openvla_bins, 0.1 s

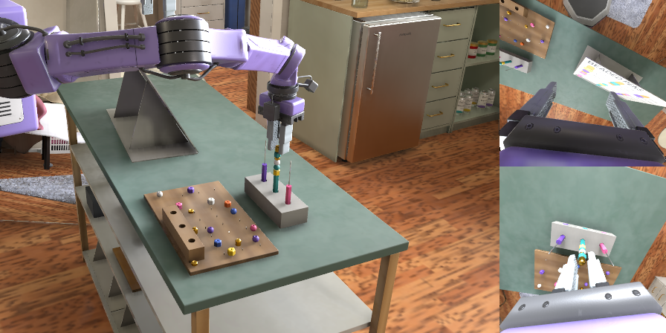R 67 -47 1342, -4 89 45, 76 32 -57, 22. L -232 -388 1466, -4 89 45, -63 -37 68, 94. Base. Camera 721, 4 -89 -45

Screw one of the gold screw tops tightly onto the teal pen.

128 128 128 128 128 128 60 128 128 128 128 128 128 255 128 128 128
